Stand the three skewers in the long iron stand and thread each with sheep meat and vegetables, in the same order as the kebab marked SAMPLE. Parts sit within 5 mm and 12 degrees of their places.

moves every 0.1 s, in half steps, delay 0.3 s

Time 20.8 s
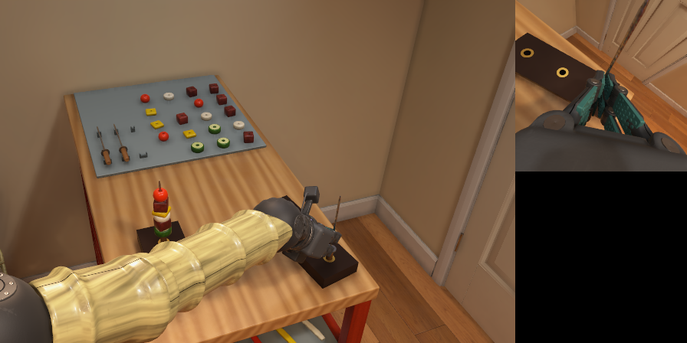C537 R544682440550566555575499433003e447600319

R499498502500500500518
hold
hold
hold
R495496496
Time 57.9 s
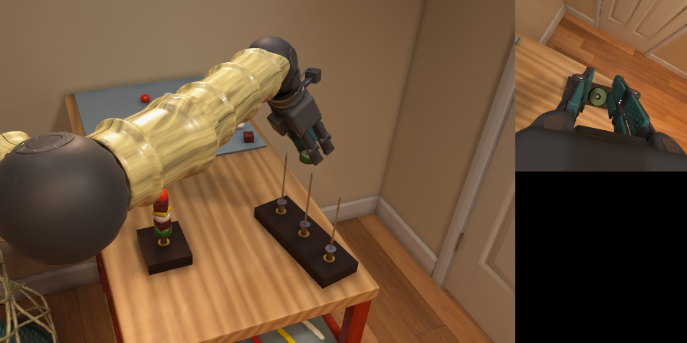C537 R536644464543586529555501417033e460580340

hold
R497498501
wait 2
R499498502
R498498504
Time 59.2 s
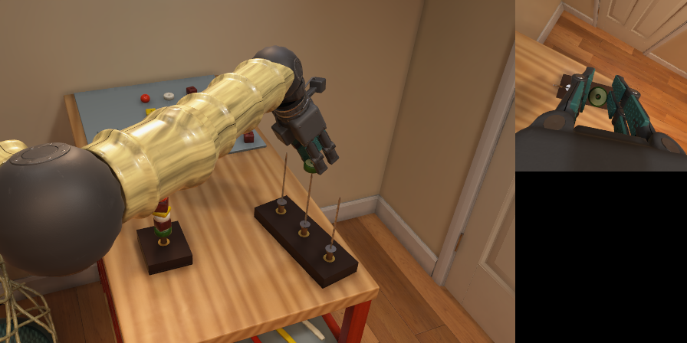C537 R537646463543586528555500416033e460581339

R499562502
R500588500
R500596500
R498592499
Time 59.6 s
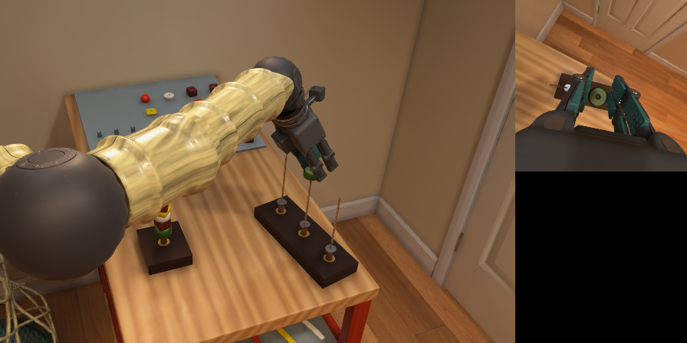C537 R537653463543586528555500416033e462584340

R497578501
R497560501
R497540501
R498524499
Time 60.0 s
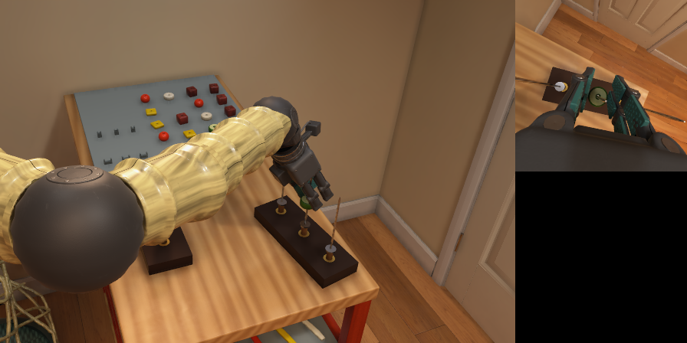C537 R538673463543586528555500416033e465589342

hold
hold
R499498502
hold
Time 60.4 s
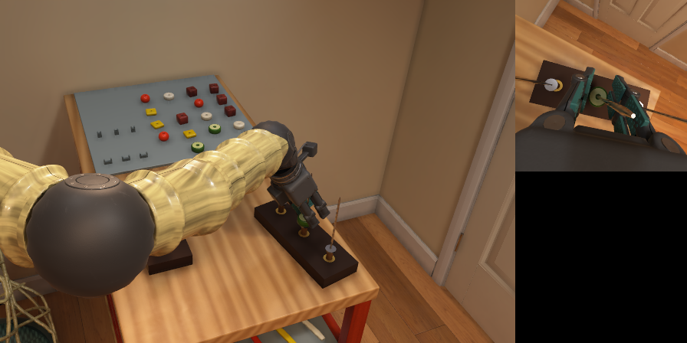C537 R538681463543586528555500416033e466591343

R499500502500500500519
hold
hold
hold
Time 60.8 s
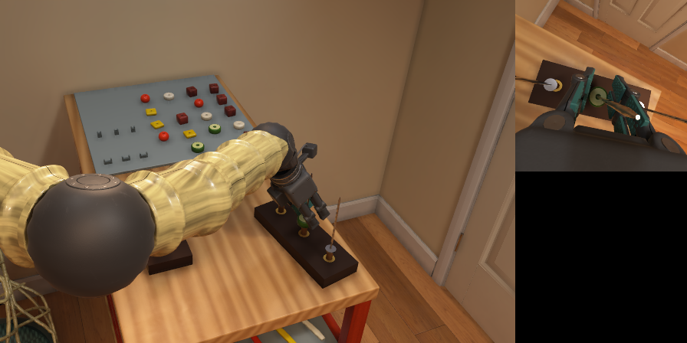C537 R538681463543586528555500416047e466591343

R498494499
R493476497
R487452495e486496481
R483424493500502500500
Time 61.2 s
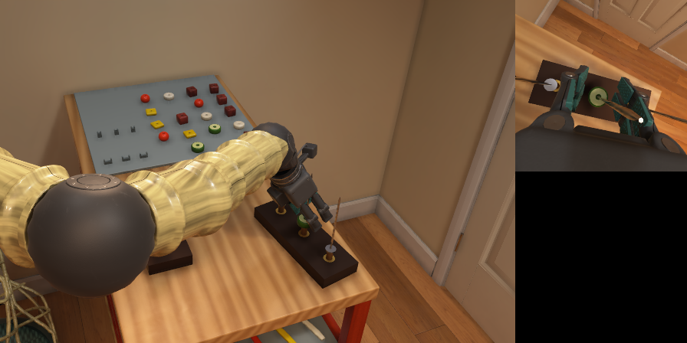C537 R538681463543586528555500416052e466591343

R481404492500506500500
R478392502500508500500
R477392514497510501500
R474400532497510501500
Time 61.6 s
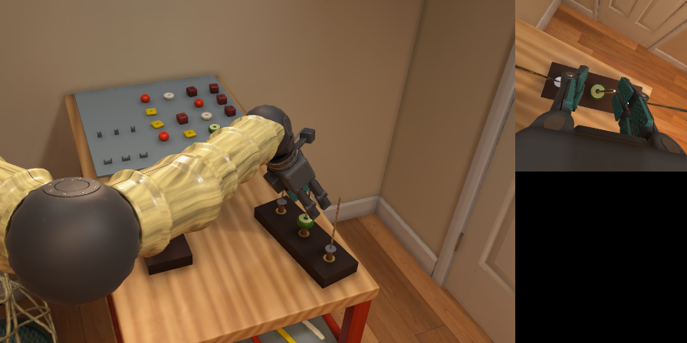C537 R534666461544586528553500415052e462588338

R471410551500510500500
R469430571500510500500
R466452588500510500500
R467480601497510501500e539460589
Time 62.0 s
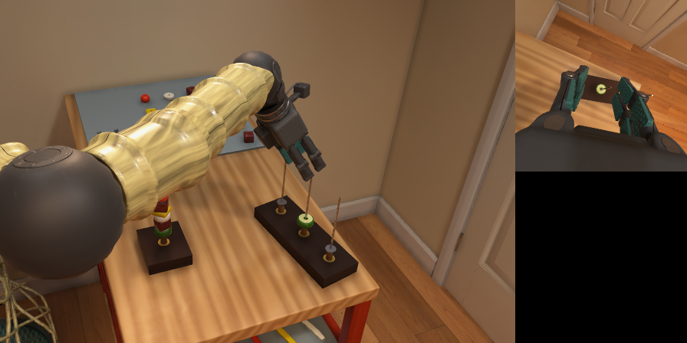C537 R529645467545586525547500412052e461579341

R468502606497510501500
R472520605500510500500
R475528602501510498500
R475536598500510500500
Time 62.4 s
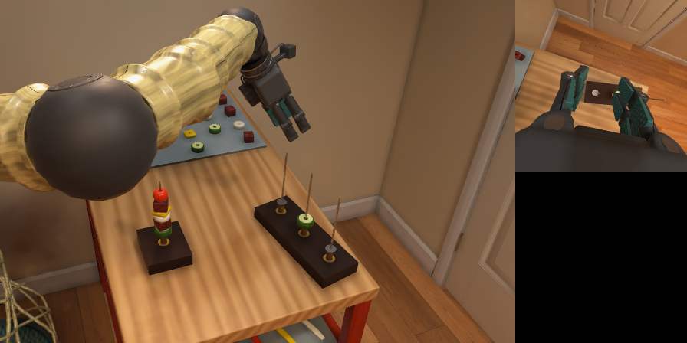C537 R521640490547586520539500408052e469569360

R475542598500510500500
R477548599503510499500
R480550596503510499500e527516608
R482554592500510500500e524522605
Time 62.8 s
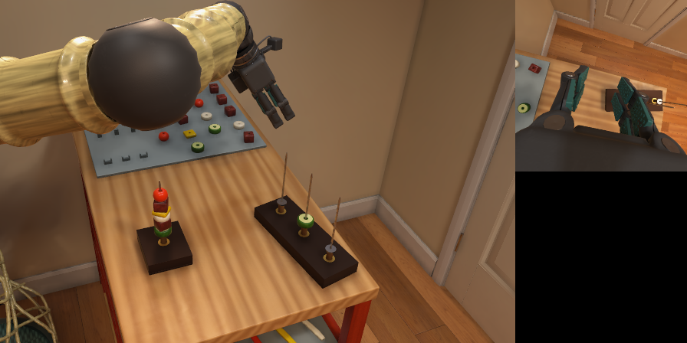C537 R517647509548586516533499406052e476566384

R483558590500510500500
R482560588501510498500
R482562586501508498500
R483564584500508500500
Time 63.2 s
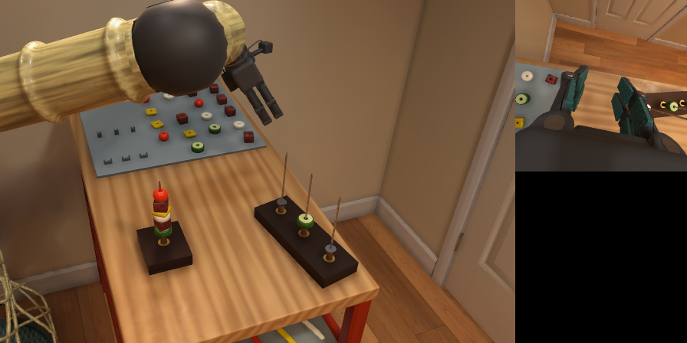C537 R513659529549586513525500403052e481570408

R484566582500510500500
R483566578501510498500
R485562567501508498500
R490546546
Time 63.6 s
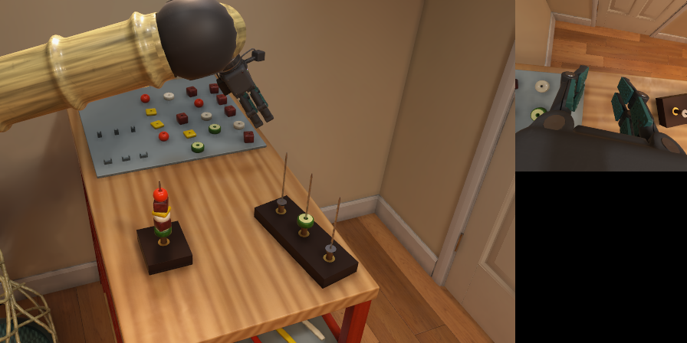C537 R508675549550586508517499401052e482577431

R494530526503504499500
R499514508
R498502504500500500500
hold
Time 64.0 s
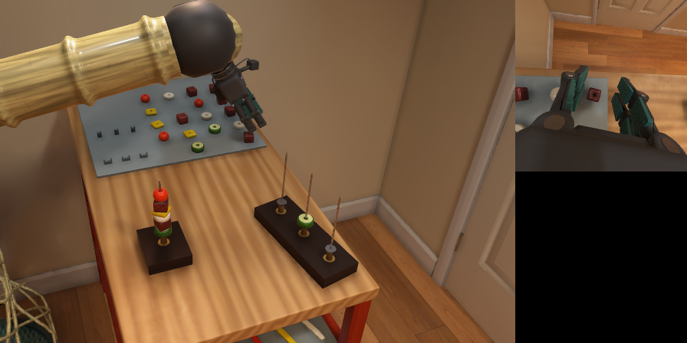C537 R506683558551586506513500401052e482584444

hold
R501500498
hold
R501500498
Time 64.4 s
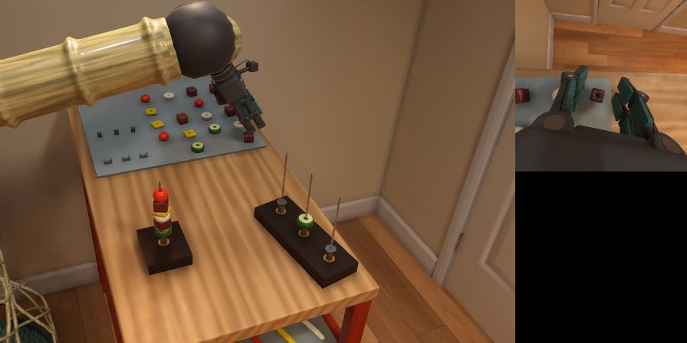C537 R506684559551586506513500401052e481584445

R502500496
hold
hold
hold
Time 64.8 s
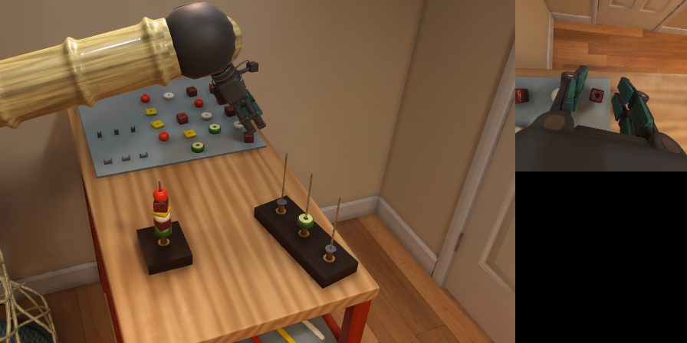C537 R507684558551586506513500401052e482584445

R499514502
R499528502
R499536502
R500534500
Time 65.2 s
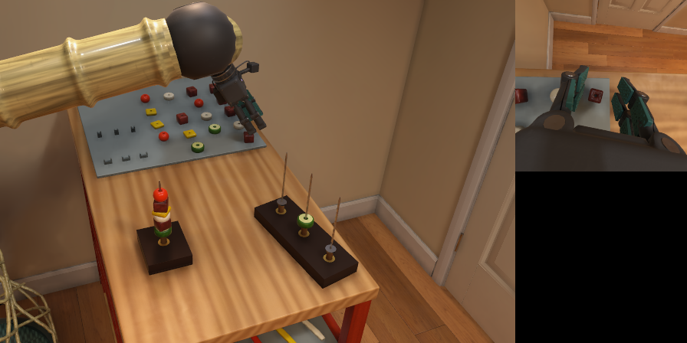C537 R507686558551586506513500401052e482585445

R498526499
R498516499
hold
hold
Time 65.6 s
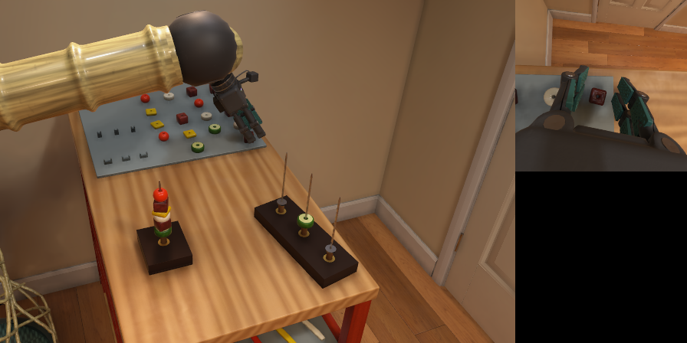C537 R507692558551586506513500401052e482589446

R500500500500500500472
hold
hold
hold
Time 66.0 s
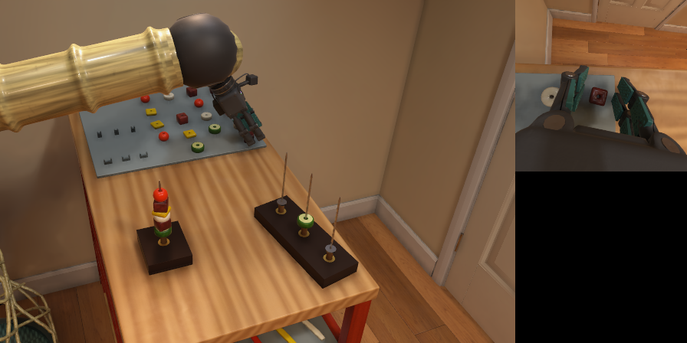C537 R506693558551586507513500401052e482589447

R500500500500500500495
hold
hold
hold
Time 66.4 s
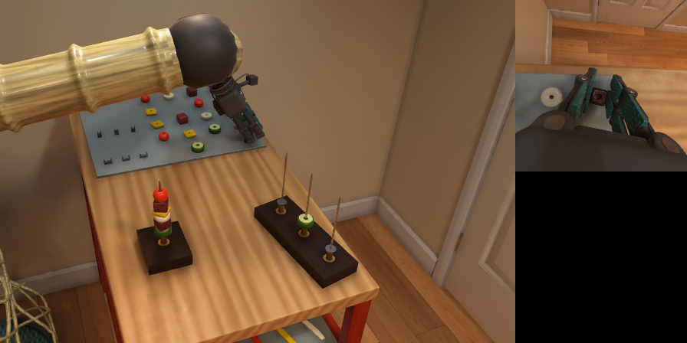C537 R507693558551586507513500401026e482589447

hold
hold
R497500501500500500507
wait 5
R501480498500498500500
R503458493500496500500
R509434471500494500500
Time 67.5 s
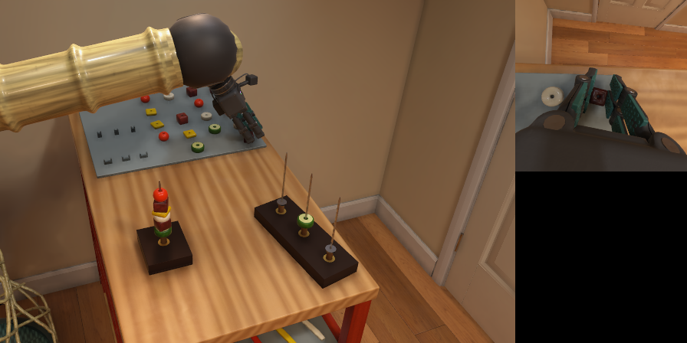C537 R506693558551586507513500401026e482589447

R515426448500490500500e506456422
R522426429500488500500e507460403
R525432424500488500500
R525438422499490502500
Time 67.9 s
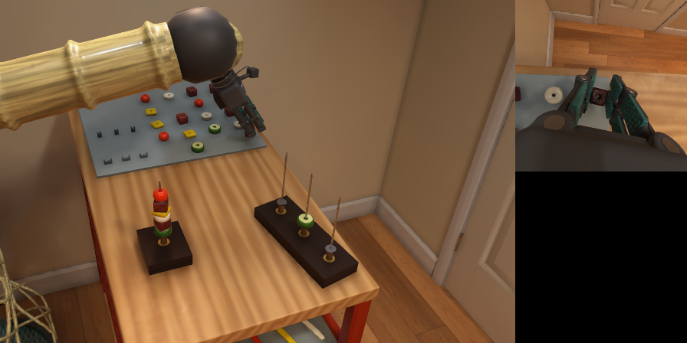C537 R508683554551586509517500401026e483582437

R524442419499490502500
R527444414500488500500
R527446412500488500500
R527450412499490502500
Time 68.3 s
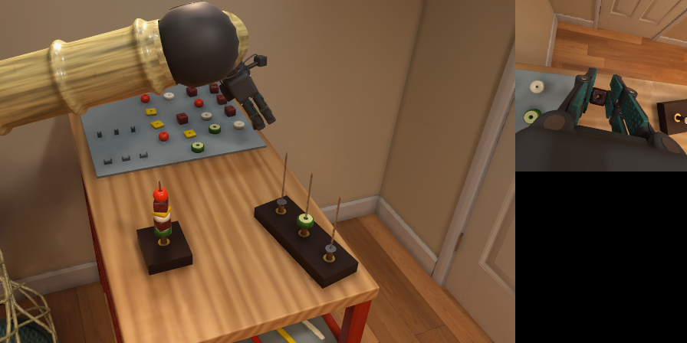C537 R513669538550586513525500403026e483574415

R529452413499490502500
R529454413498488499500
R528458410500488500500
R529460408500488500500e471506395
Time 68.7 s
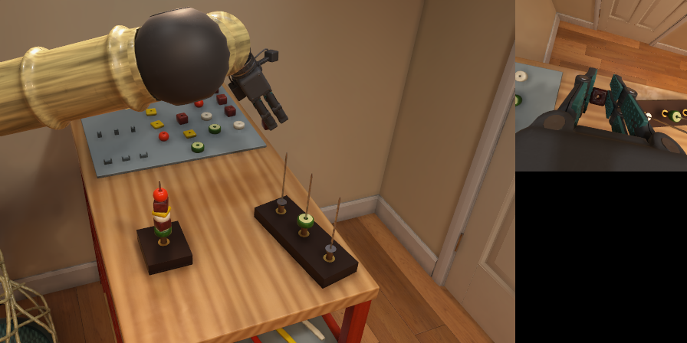C537 R520656516548586518535500406026e479570392

R530460406500490500500e469512397
R529466408499490502500e467514402
R530470406497488501500e465518406
R530476404498488499500
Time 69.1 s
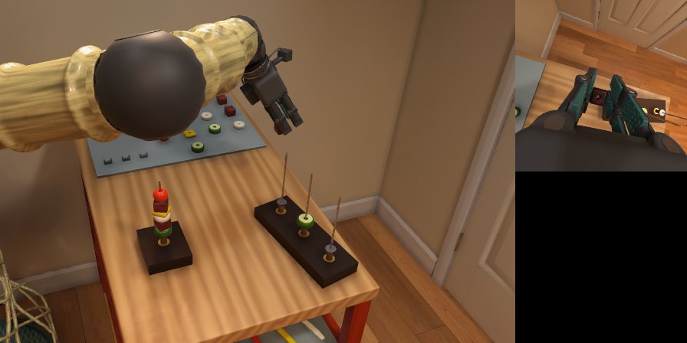C537 R526647496547586522543500410026e473570369

R530482404500490500500
R528498410500490500500
R525512422500490500500
R517518447
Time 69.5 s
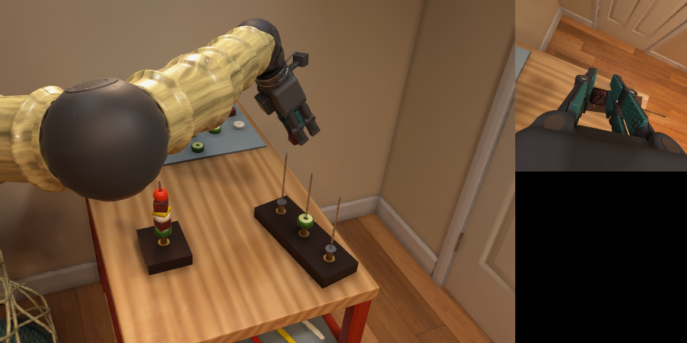C537 R533642476544586526550500414026e465575349

R509518471498496499500
R502510490
hold
hold
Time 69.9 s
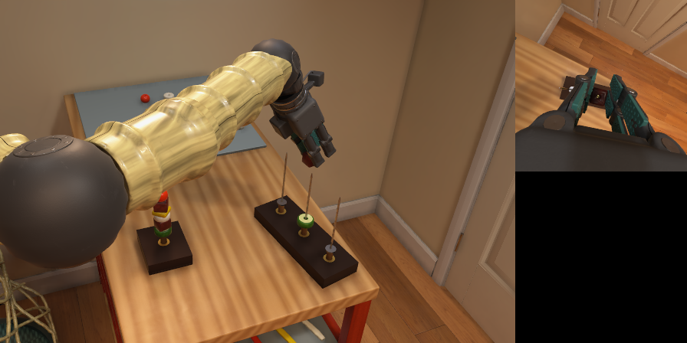C537 R537645463543586528555500416026e460580339

hold
hold
hold
R499498502
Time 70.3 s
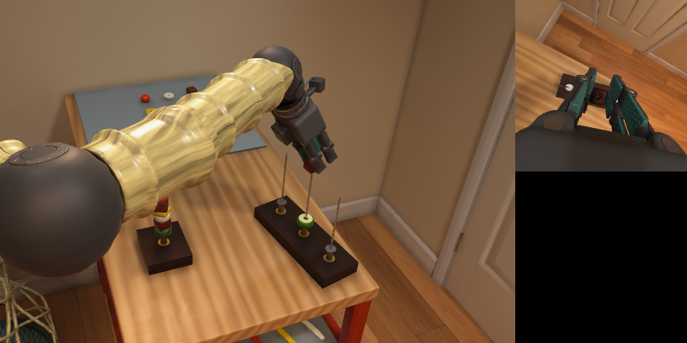C537 R537646463543586528555499417026e460580339

R500498504
hold
R499500502
R498502499
R499508497502500501500
R501514498
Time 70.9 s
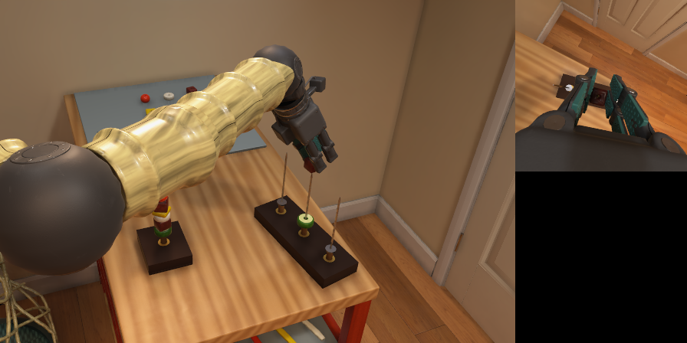C537 R537645463543586528555499417026e460580339

R500522500
R499530502
R499554502
R498578499
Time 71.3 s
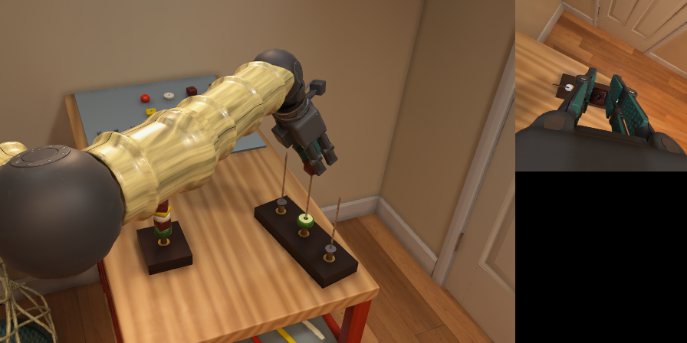C537 R537648463543586529555500417026e460581339

R498588499e514534508
R500584500500500500500
R500570500
R497554501
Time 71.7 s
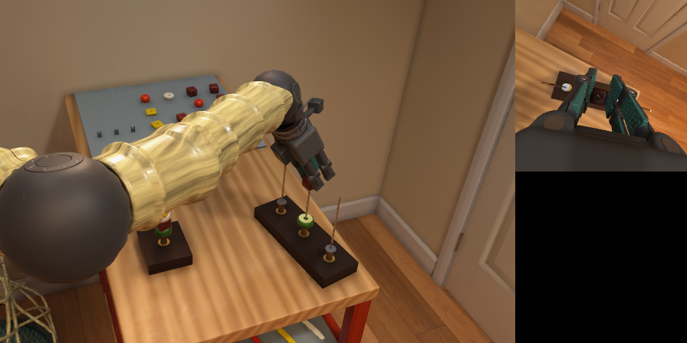C537 R537661463543586528555500417026e463586340

R496536500
R497520501
R499508502
hold
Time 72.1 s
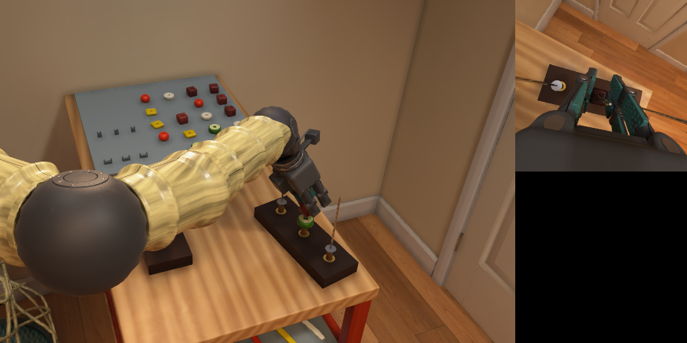C537 R537676462543586528555500417026e465590342

hold
R500500500500500500526
hold
hold
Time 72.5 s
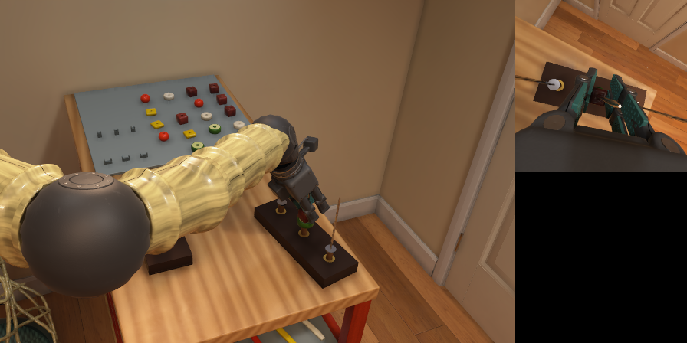C537 R537677463543586528555500417026e465590342

hold
R497496501
R494480500
R489458495
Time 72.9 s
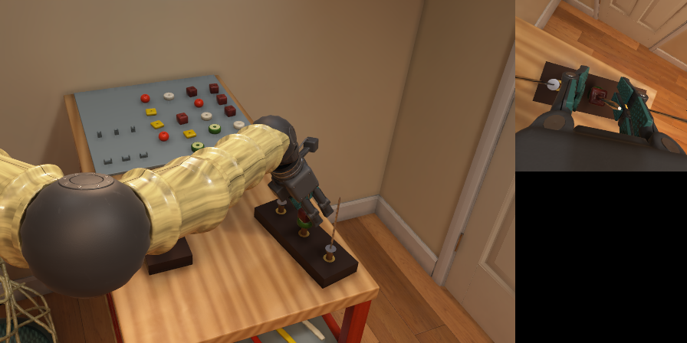C537 R538677462543586528555500417052e465590342

R484428496
R481404499
R477394510
R474396522e491468501
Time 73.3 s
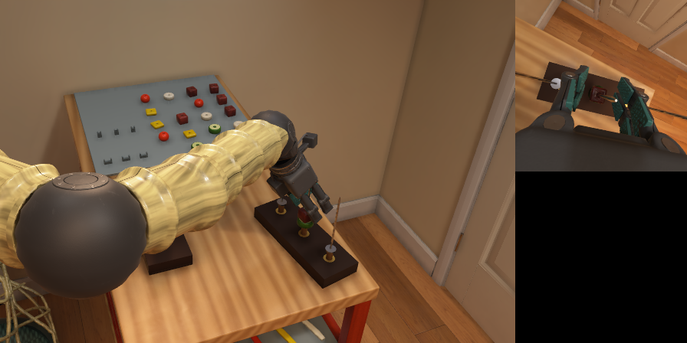C537 R536671462543586528555500417052e462588339

R471406544e504466521
R467420564
R464442583
R463462595
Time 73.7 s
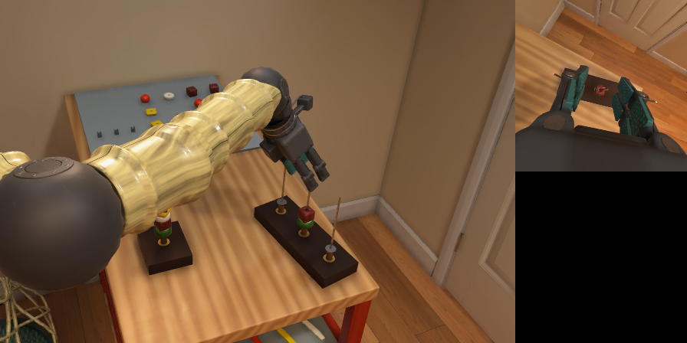C537 R530647466543586529555500417052e460581339

R465482602
R466498605
R468514606
R470522605e536486597
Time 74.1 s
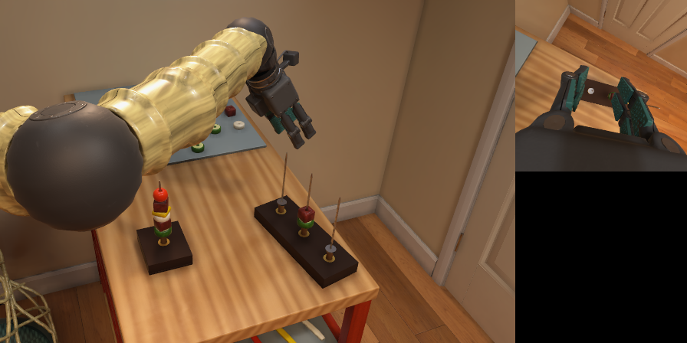C537 R523638483543586528555500417052e466571354

R471530603e535496599
R472534601e531498599
R472538601e528500602
R474540600e525506603
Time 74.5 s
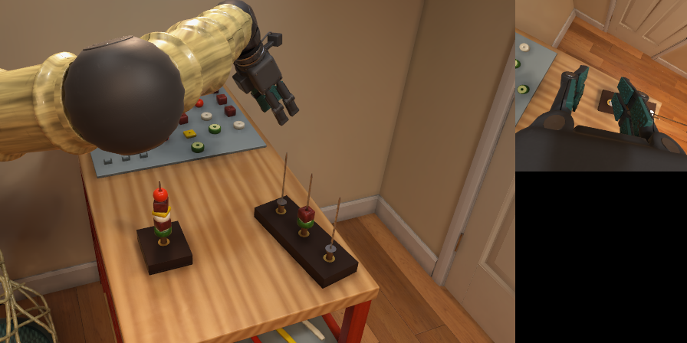C537 R517642505542586528555500416052e474567375

R475546598e523512602
R477548594501500498500e519516601
R477550592
R477552592
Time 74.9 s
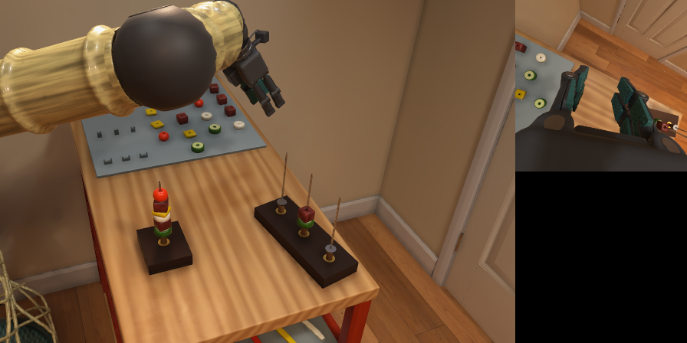C537 R511650527542586528555500417052e479568398

R477556592
R477558592
R480560591
R482560588
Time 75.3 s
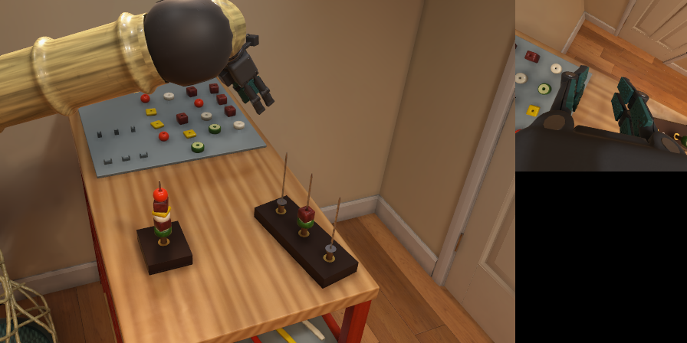C537 R505663549543586528555500416052e482572420

R482562581
R483558573
R487548553
R492532531
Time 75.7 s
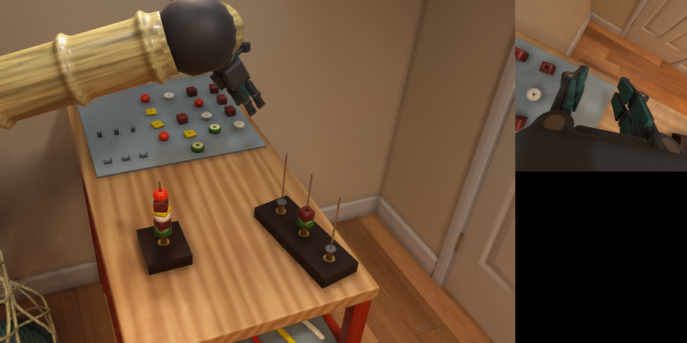C537 R501677568543586528555500416052e482581441

R499514513
R498504506
R499500502
R500500500
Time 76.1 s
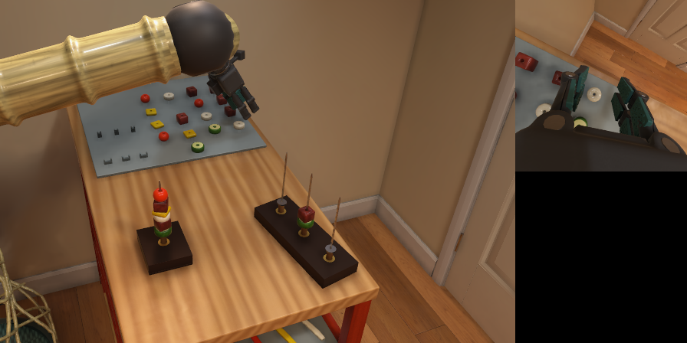C537 R499684576543586528555500416052e481586450

R502500496
hold
R501504498
R501518498
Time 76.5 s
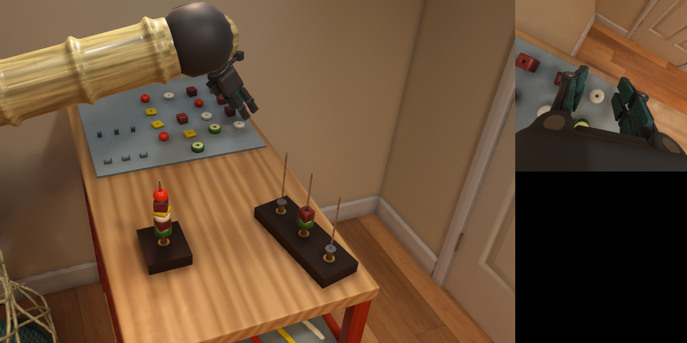C537 R499684577543586528555500416052e481586450

R501530498
R501536498
R500532500
R500522500
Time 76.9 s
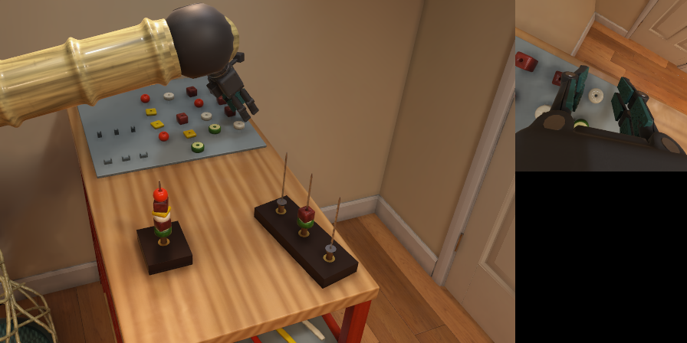C537 R499687576543586528555500416052e481588450

R500512500
hold
hold
R499498502500500500475
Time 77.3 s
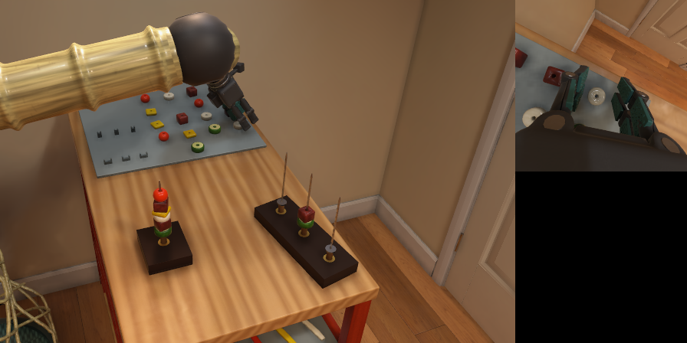C537 R499693576543586528555500416052e481591451

hold
hold
hold
R498500499500500500496
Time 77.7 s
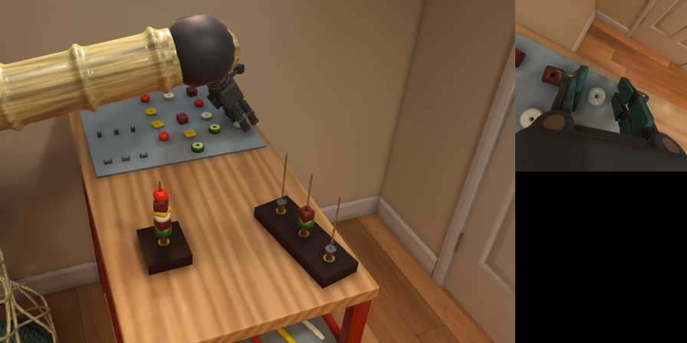C537 R499693576543586528555500416040e481591451

hold
R500500500
hold
hold
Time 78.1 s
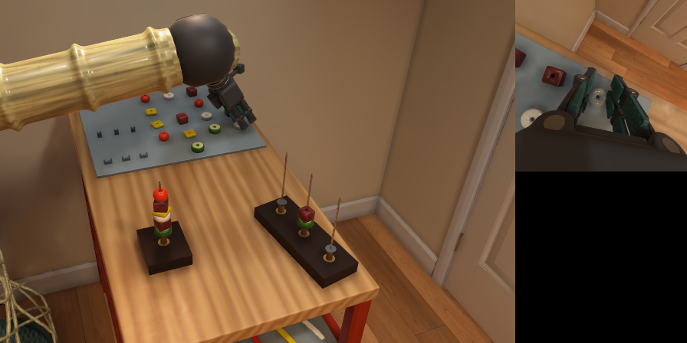C537 R499693576543586528555500416029e481591451

R501480498
R502456490
R510436465e506466453
R519430438
R528432421
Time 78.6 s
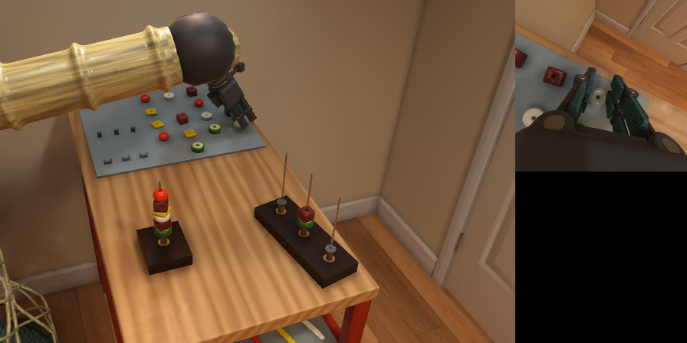C537 R500687575543586528555500416028e481588450

R528438416
R529442413
R531446409
R532450405
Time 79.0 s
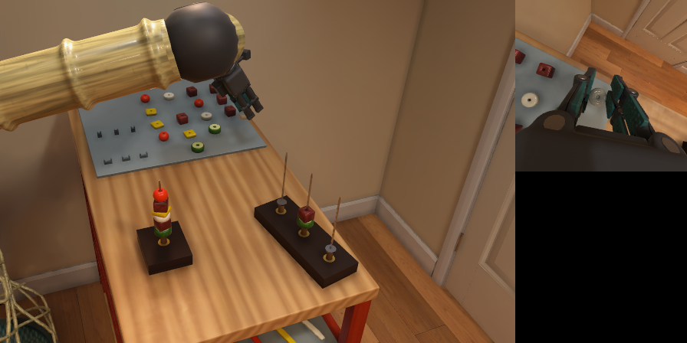C537 R505675560543586529555500417028e483579432

R531452403
R533452403
R532456405
R532458405e485494399
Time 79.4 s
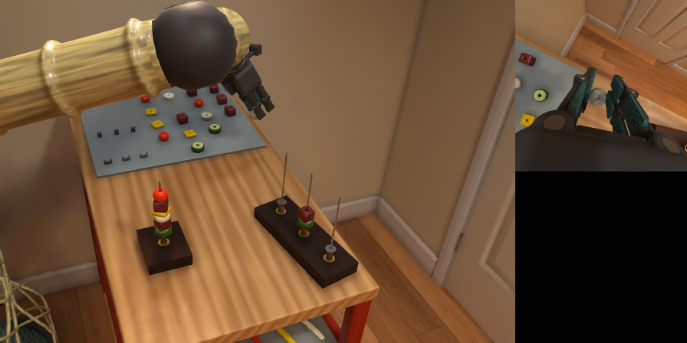C537 R511663540543585529555500417028e482572410

R533460403
R532462401
R532462401
R531464403
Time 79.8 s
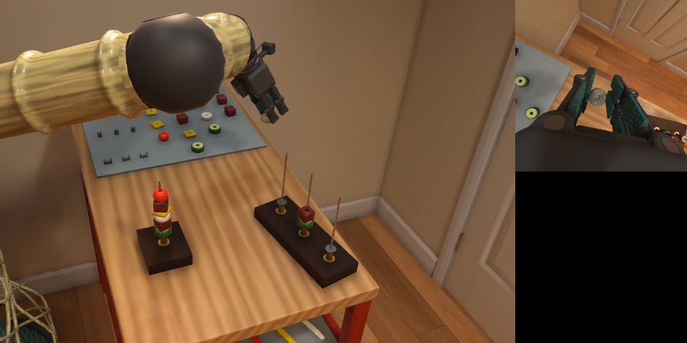C537 R519654520543586529555500417028e479570388

R534468401
R535472400
R535474400
R533480399e465526412
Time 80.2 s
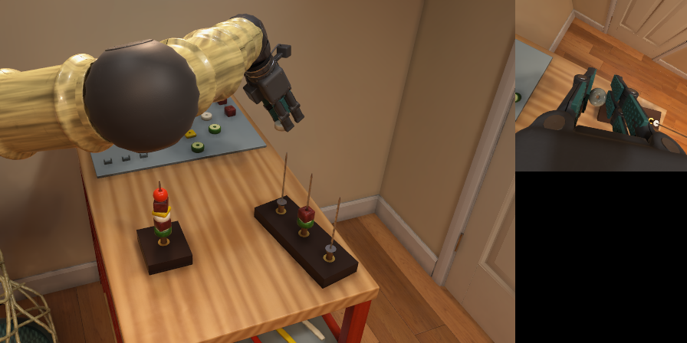C537 R526646498543586528555500417028e472570368

R532488401
R532500405
R530510417
R519518443
